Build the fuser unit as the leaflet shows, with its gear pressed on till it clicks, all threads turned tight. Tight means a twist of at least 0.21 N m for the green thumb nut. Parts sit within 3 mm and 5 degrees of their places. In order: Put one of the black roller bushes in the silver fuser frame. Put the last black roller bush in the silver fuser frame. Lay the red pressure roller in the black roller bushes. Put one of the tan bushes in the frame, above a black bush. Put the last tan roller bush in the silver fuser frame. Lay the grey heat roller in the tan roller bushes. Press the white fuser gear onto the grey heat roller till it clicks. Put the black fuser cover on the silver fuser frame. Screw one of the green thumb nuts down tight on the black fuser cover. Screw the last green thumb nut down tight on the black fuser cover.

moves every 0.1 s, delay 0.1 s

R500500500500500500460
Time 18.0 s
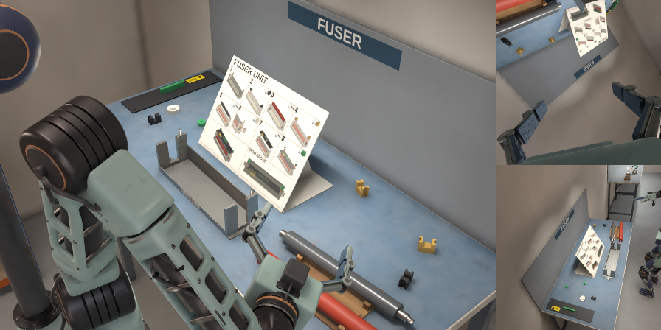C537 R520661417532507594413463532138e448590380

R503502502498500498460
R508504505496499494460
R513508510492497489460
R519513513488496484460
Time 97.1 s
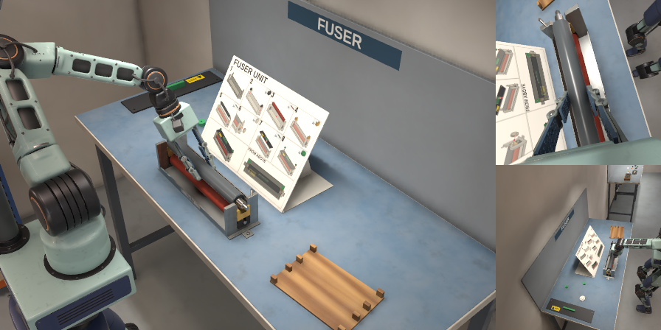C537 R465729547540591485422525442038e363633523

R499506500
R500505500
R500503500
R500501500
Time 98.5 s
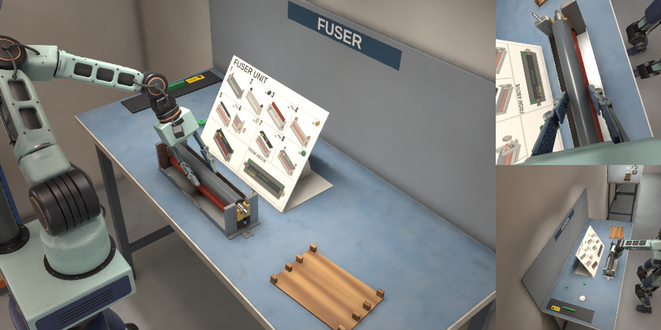C537 R465733547540591486422525442049e363635524

R495477501500500500511
R493469503500497500500e492489487
R491466507500493501500e492485484
R487465519499485501500e495480481
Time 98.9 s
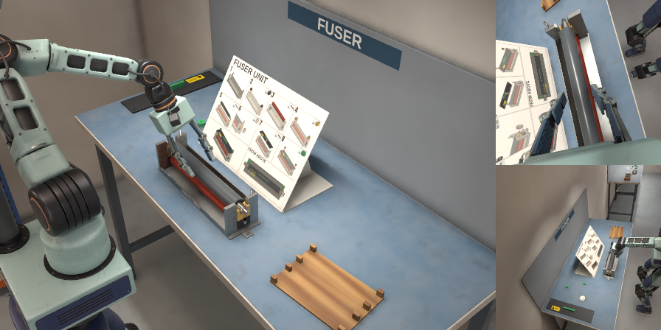C537 R462722548540591487424525440060e361631520

R484466531498477501500e499478480
R481473542498473501500
R480482548498471500500
R481491551498471500500
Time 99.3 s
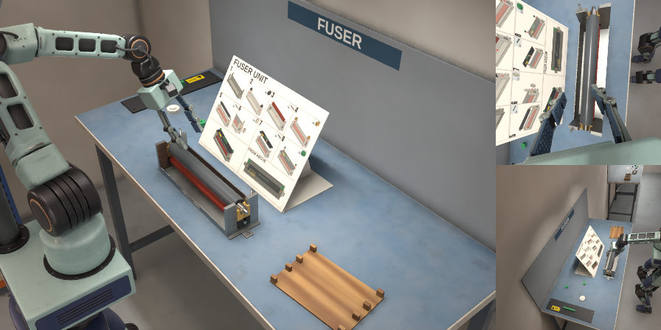C537 R455709563541591499449522417060e360622512

R481495551498471500500
R483498550499471499500
R483501551499471498500
R483504552499471497500e512502511
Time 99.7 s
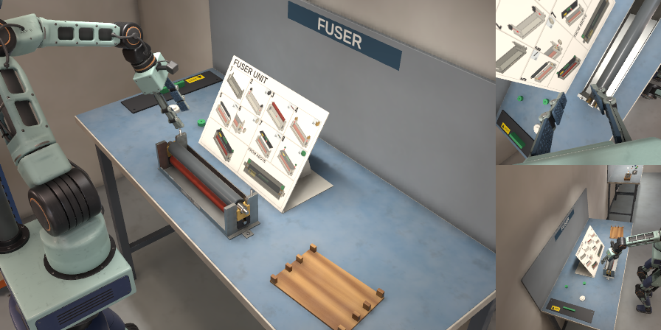C537 R448707586539591514491519402060e365618512

R483506551499471497500e512505513
R483508552500472496500
R484510553501472495500
R484513554500471495500
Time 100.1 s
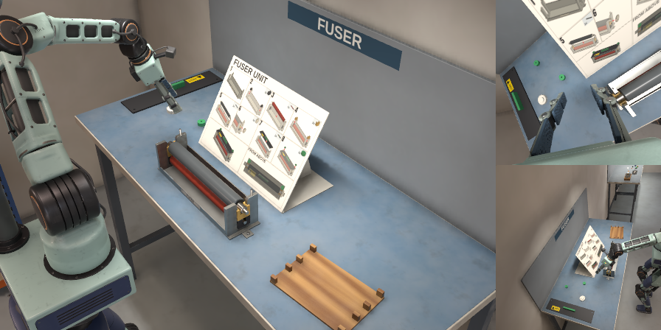C537 R440710610535590528534515407060e371621518

R484515555500472494500
R485518556501473493500
R485522555502473493500
R487527553502474493500
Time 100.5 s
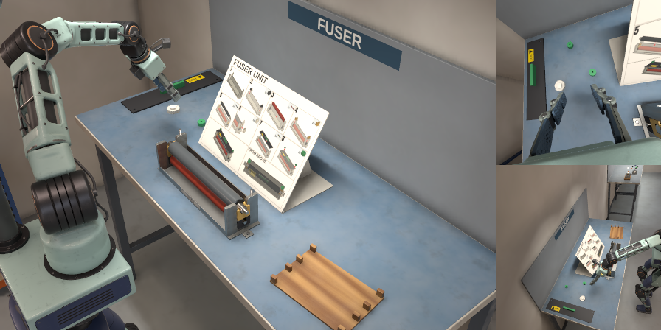C537 R434717634529587540571509430060e379628527

R490532550502477493500
R494535540502482493500e516536521
R498532528502486495500e512531515
R500525516502490497500
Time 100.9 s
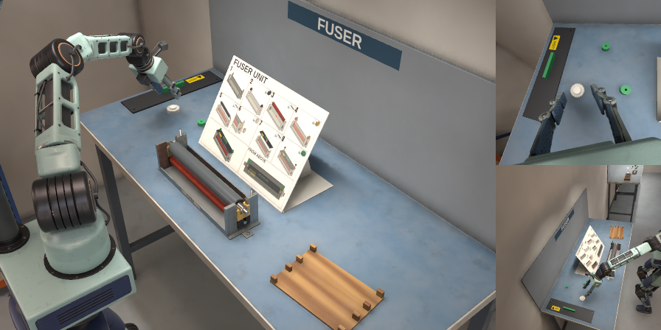C537 R430731654524584549589501455060e388643538

R501518508502495498500
R501509502
R500503500
hold
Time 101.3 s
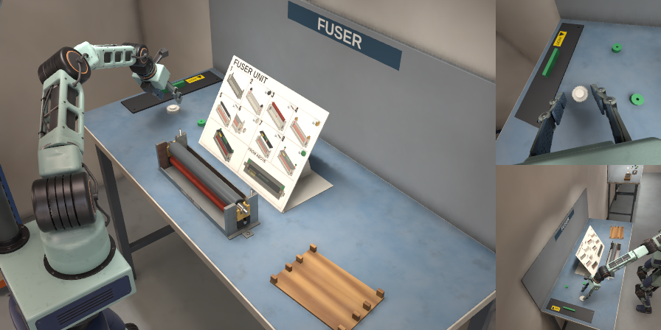C537 R430737657523582552592499462060e390650541

hold
hold
hold
R501509502500499500500
R502518505
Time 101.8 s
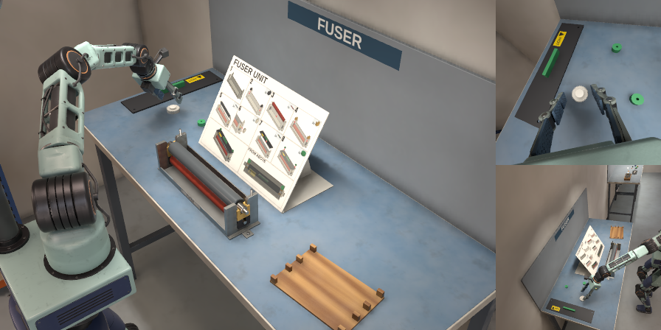C537 R430737657522582553592499462060e390649541

R503522506
R502519505
R502514504
R501510503
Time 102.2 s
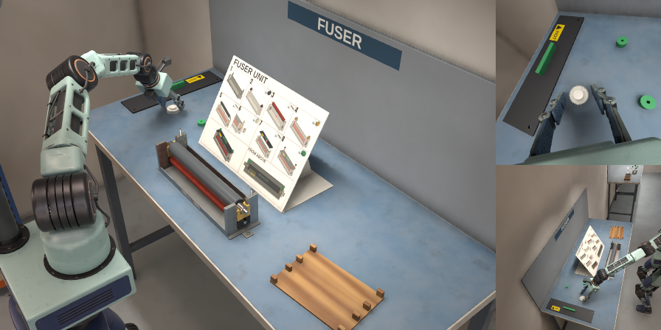C537 R431746659522582552593499462060e393656543

R500506502
hold
hold
R500500499500500500475
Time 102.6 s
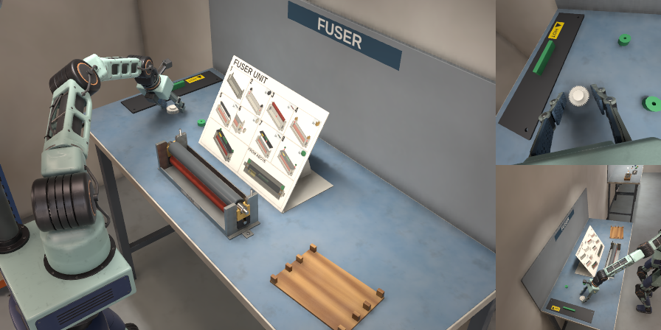C537 R431748660522582553593499462060e393659544

hold
R500500500
hold
hold
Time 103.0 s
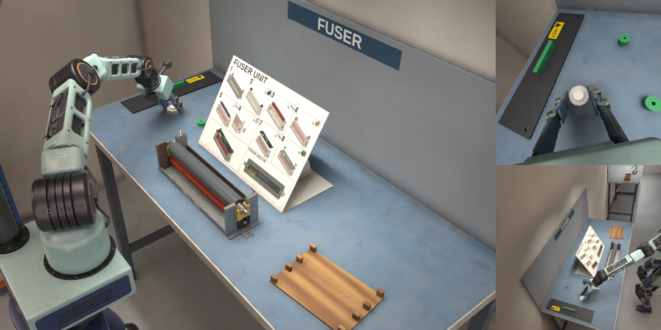C537 R431748660522582553593499462043e393659544

hold
hold
hold
R501486499499501501500
R502471497499501503500
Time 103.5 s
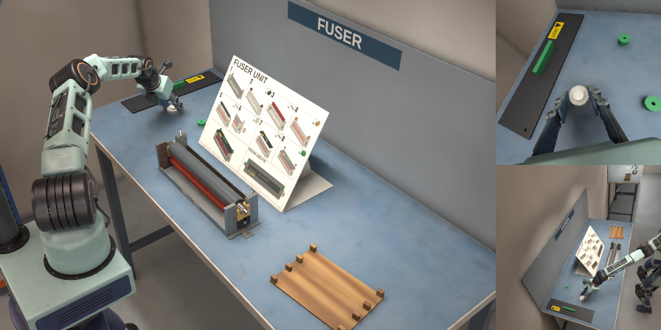C537 R431747660522582552593499462042e393659544

R504460488499502506500
R508459477498504509500
R510461467497506510500
R511467461497506511500
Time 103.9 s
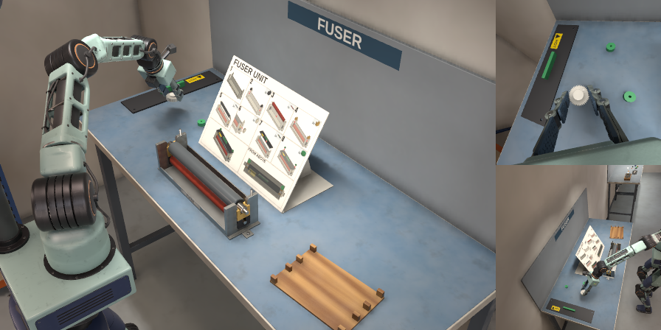C537 R434730653516585550590508458042e396644540

R512473457497506511500e508455476
R513477455497507511500
R515480453496508511500
R516482452496508512500
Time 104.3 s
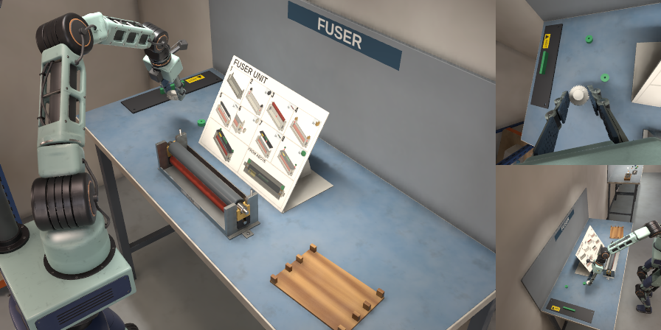C537 R438718633506588547583521448042e399624529

R516485452496508512500
R517487451496509512500
R518488451496509513500
R519490451496509513500e515481477
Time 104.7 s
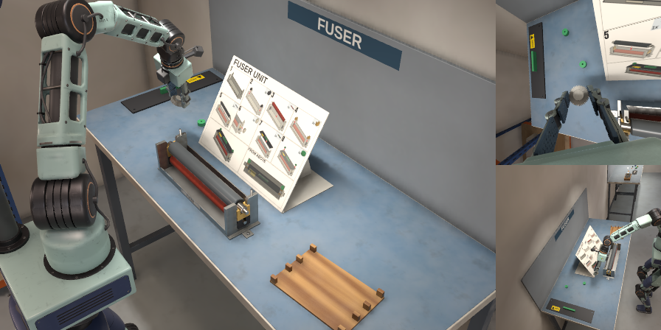C537 R445712612496590543571533437042e406609516

R520492451496510513500e513484478
R519493452496511513500e514486479
R520494451496512513500e514488479
R521495450496512513500e514490481
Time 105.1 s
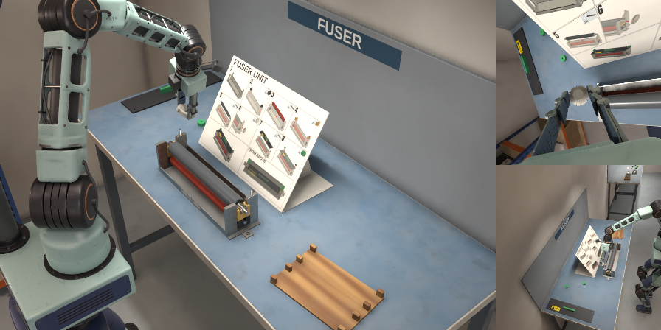C537 R453708590485590541552542426042e412601506

R521496452496512514500e514492484
R522497452497513514500e515494486
R522498454497513513500
R521500455497513512500
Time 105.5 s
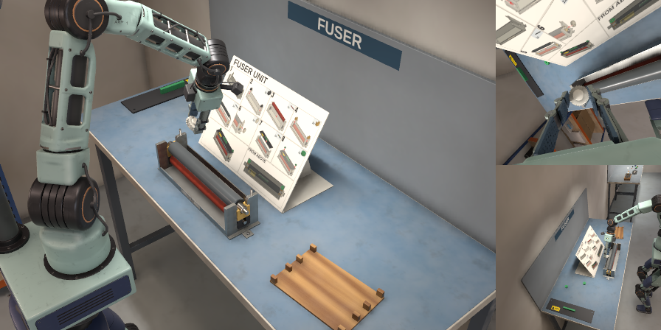C537 R461706569474587541527548416042e418597497

R522501456497514512500
R522501457498513512500
R521502458498513512500
R521503458499514512500
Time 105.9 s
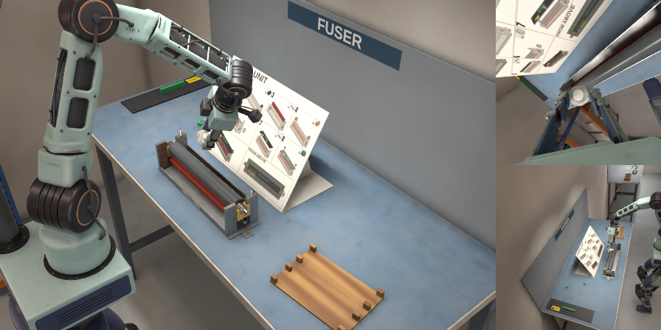C537 R470706549468583545501548412042e425596492

R521503460499514512500e519506500
R522504461499514511500e520508502
R522506462499514511500e524509501
R522506461500515511500e527510499
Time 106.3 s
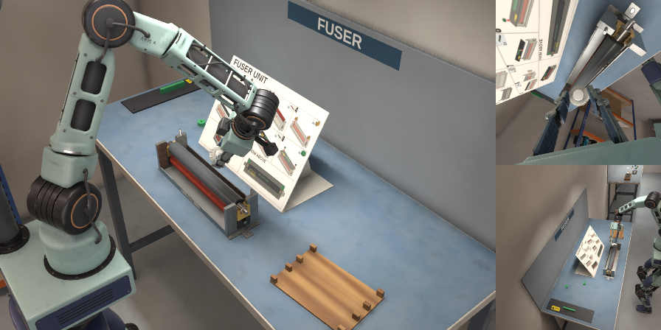C537 R479707532464577552473545415042e434599491

R523508462501515510500e529512499
R523509462501515510500
R524511462501514511500
R524513463501514510500
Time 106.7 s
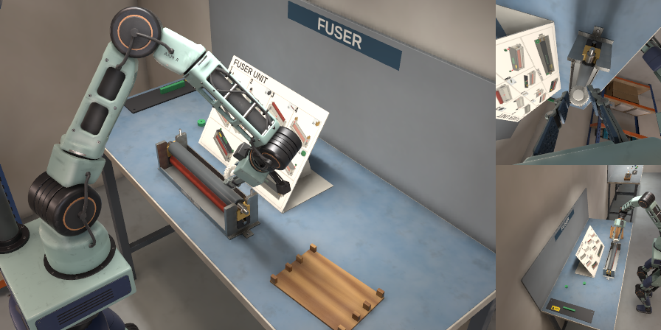C537 R489711514465570562447540425042e447604490

R525517464502515510500
R525521465502515510500
R522530472503512510500e541535490
R515536482503508509500e538539493
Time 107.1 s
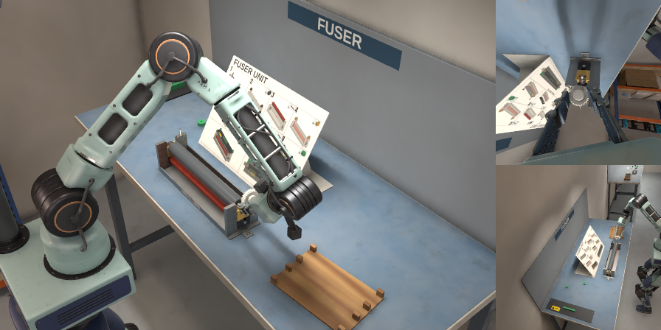C537 R500719499469562572426532441042e465614485

R505533496502503507500e527531498
R495523508501499504500e513519504
R491515511500498503500
R493509509500498502500
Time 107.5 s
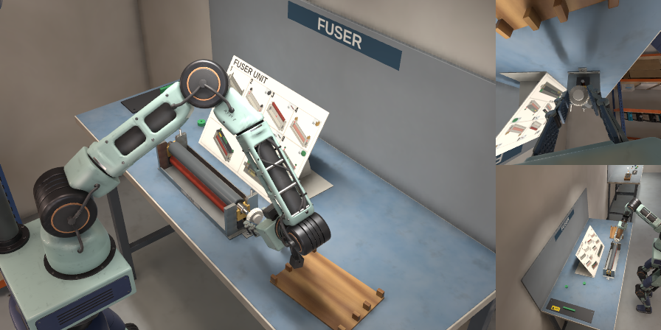C537 R501732498465556575421526444042e477628484

R496504505500498501500
hold
hold
hold
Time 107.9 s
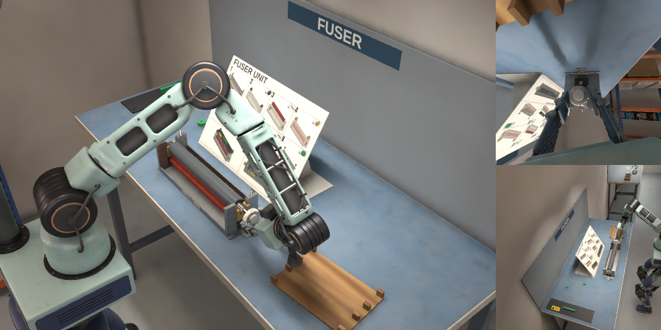C537 R499733500463556574422525443042e478630485

R499500501500500500490
R498500503
R497499504
R497499504
R497499504
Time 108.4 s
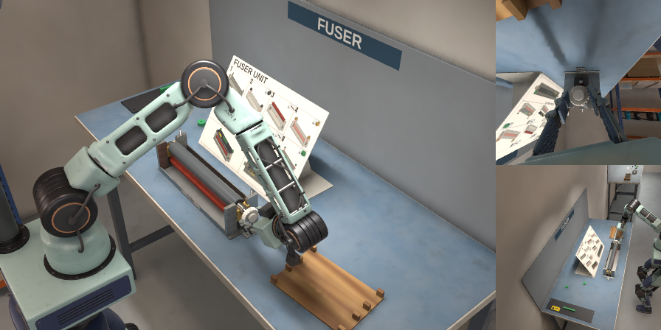C537 R498733501463556574422525443042e477629486

R497500504
R497500504
R497500504
R497500504
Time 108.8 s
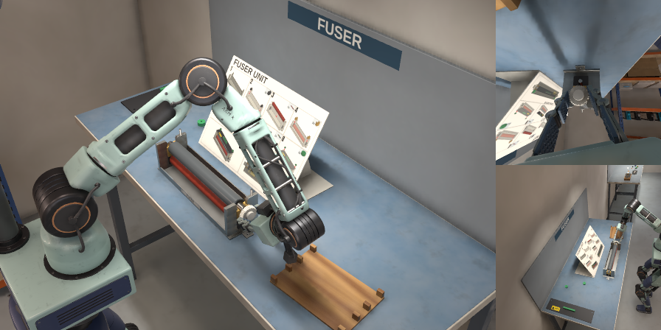C537 R497733503463556574422525443042e476629487

R497500504
R497500504
R497500504
R497500504
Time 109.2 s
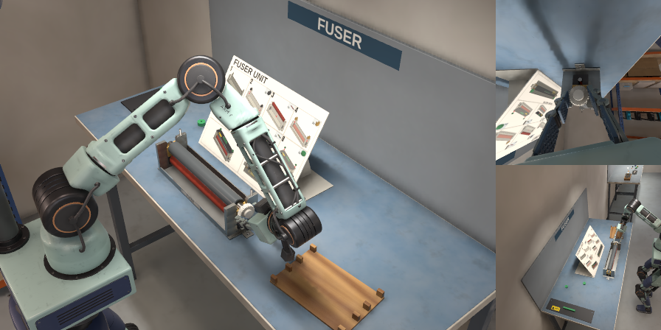C537 R496733505463556574422525443042e475628487

R497500504
R497500505
R496500505
R496500506
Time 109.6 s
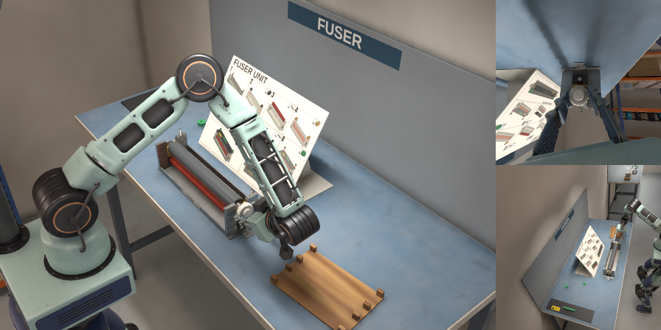C537 R495733505463556574422525443042e474627488

hold
R496500506
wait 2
R497500505
R498500503
R499499501
R501499500
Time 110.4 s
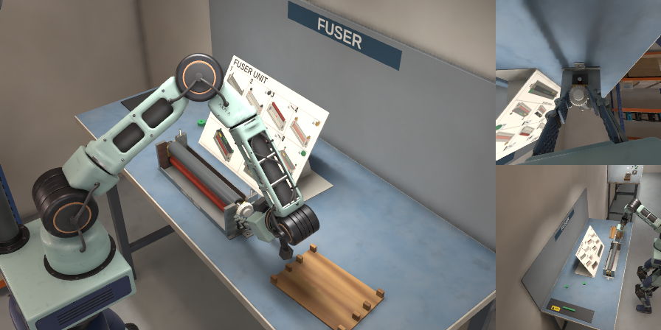C537 R495733505463556574422525443042e474627488

R501499499
R501499498
hold
hold
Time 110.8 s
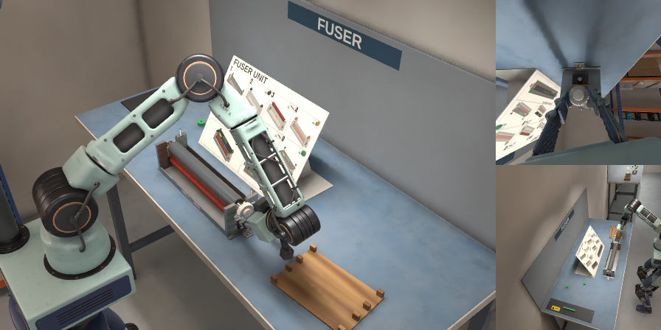C537 R495733505463556574422525442042e475627488

hold
R501500500500500500512
hold
hold
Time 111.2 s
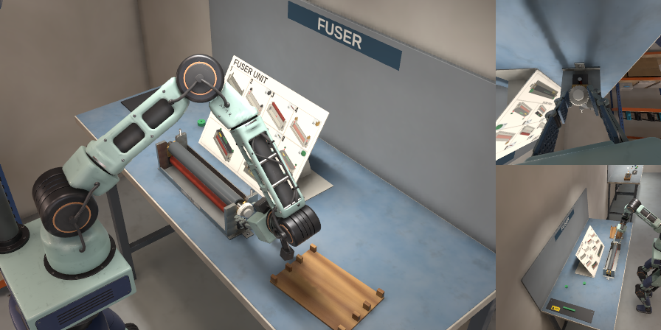C537 R495733505463556574422525442045e475627487

hold
hold
hold
R505493492
R511484485500500500480e501498494
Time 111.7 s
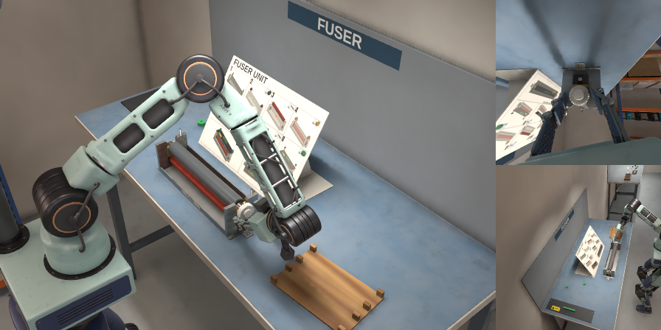C537 R496733505463556574422525442054e475627487

R514476484500501500500
R513472492
R502473512500496500500
R492476532500490499500
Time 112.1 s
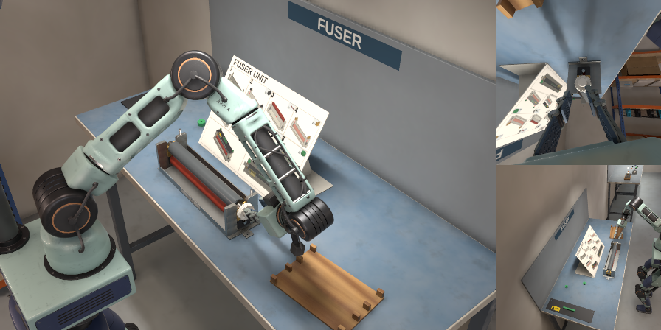C537 R501722500464556574422525443034e473624484

R486482541498488494500
R485488538495488489500e467480522
R486491534495488487500
R487493533495489487500
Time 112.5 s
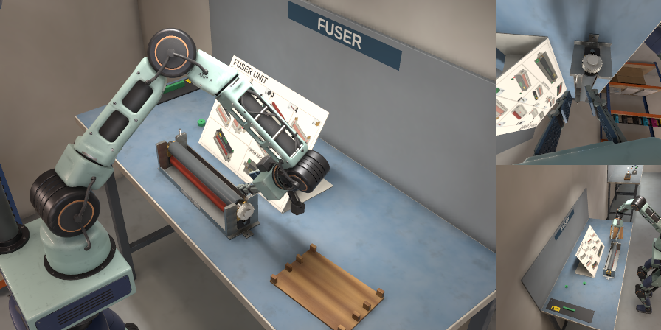C537 R496715516458564564437529428034e462616492

R488493532495489486500
R488493531496489486500
R489493530496489486500
R489493530496489486500
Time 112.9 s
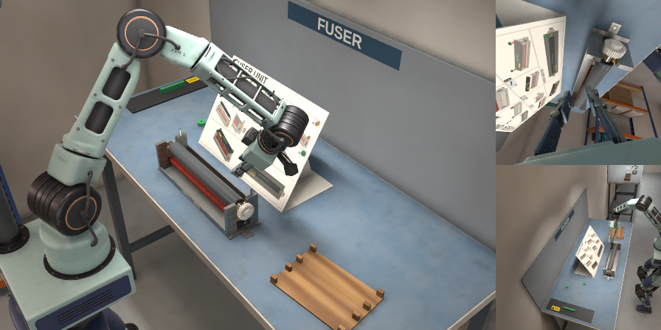C537 R491712530463577551457535417034e447608497

R488492531496489486500e469489505
R488492532496489486500e469490505
R489492531497490487500e473492503
R489491530498490488500
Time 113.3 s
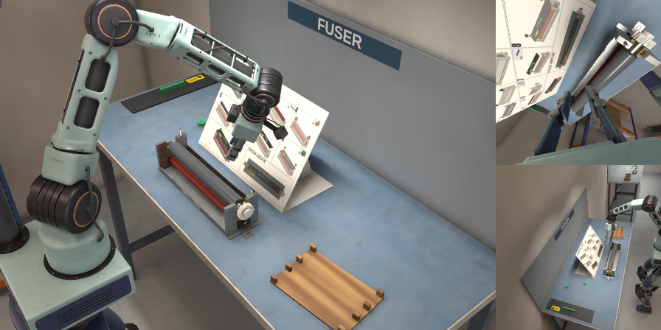C537 R486709544472587540480535409034e433602499

R492492523498493491500
R495494515499496495500
R498497508500498498500
hold
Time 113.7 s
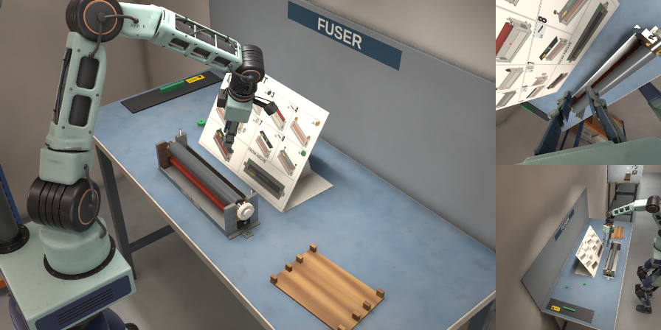C537 R483705553479591535493534406034e426600500

hold
hold
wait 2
B500502500
B501505500
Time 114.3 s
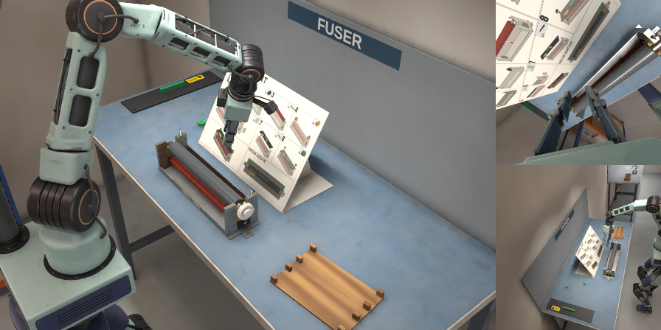C537 R483705553479591535493535406034e426600500

B501508500
B502512500
B502515500
B503518500
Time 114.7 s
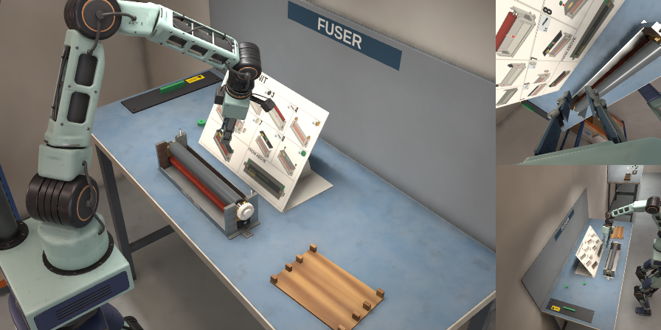C537 R481705557479591536493535407034e424600503

B503521500
B503524500
B504527500
B504529500
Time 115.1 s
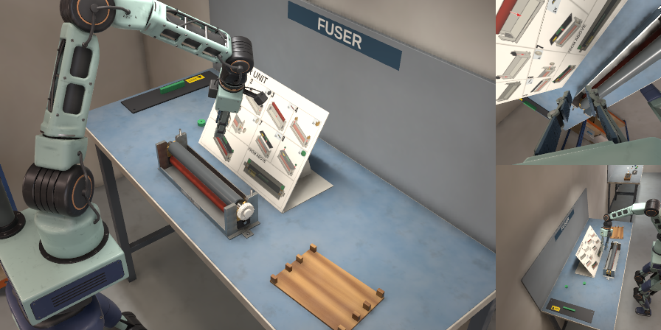C537 R477705566479591536493535407034e420600511

B504531500
B505533500
B505534500
B505536500
